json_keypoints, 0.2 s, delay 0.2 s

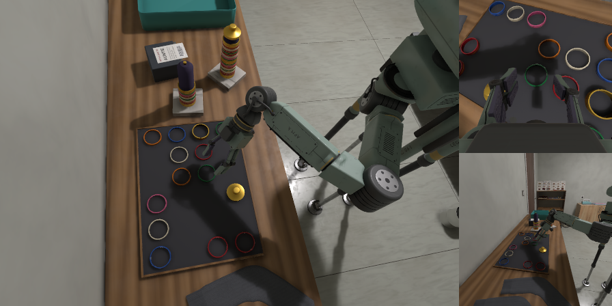R 792 73 72, 55 33 -76, 40 -91 -11, 68. Base. Camera 881 383 841, -17 -39 -91, -98 20 9
{"arm": {"points": [725.3, 32.5, 164.0, 774.0, 112.5, 77.1, 809.4, 32.5, 67.8]}, "base": [0.0, 0.0, 0.000]}

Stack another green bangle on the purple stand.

{"arm": {"points": [725.7, 35.2, 164.1, 774.6, 115.3, 77.3, 809.8, 35.3, 67.9]}}
